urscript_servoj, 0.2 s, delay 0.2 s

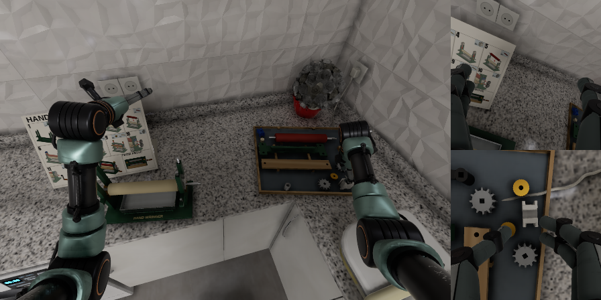R joints 34 17 62 -5 -92 165, 590 -461 99, 3 -34 -94, -99 -10 0, 34, tips 0 -26 145, 12 25 146, -12 25 146. L joints 22 11 122 4 -83 126, 633 287 384, 87 7 -49, 29 -87 40, 126, tips 0 75 145, 12 -74 147, -12 -74 147. Torso joints 898. Base. Head 0 49. Camera 133 0 757, 66 0 -75, 0 -100 0
servoj([0.5949, 0.2951, 1.0858, -0.0955, -1.6100, 2.8736]) # right
rq_move(185) # right
set_thumb([0.000, -0.026, 0.145]) # right
set_index([0.012, 0.025, 0.146]) # right
set_middle([-0.012, 0.025, 0.146]) # right
servoj([0.3778, 0.1859, 2.1318, 0.0729, -1.4473, 2.1917]) # left
rq_move(0) # left
set_thumb([0.000, 0.075, 0.145]) # left
set_index([0.012, -0.074, 0.147]) # left
set_middle([-0.012, -0.074, 0.147]) # left
set_torso([0.898])
set_base([0.000, 0.000, 0.0000])
set_head([0.0005, 0.8505])

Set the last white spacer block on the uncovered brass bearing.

servoj([0.5864, 0.3143, 0.9708, -0.0776, -1.4842, 2.8906]) # right
set_thumb([0.000, -0.027, 0.145]) # right
servoj([0.3779, 0.1873, 2.1314, 0.0740, -1.4467, 2.1926]) # left
set_head([-0.0016, 0.8496])
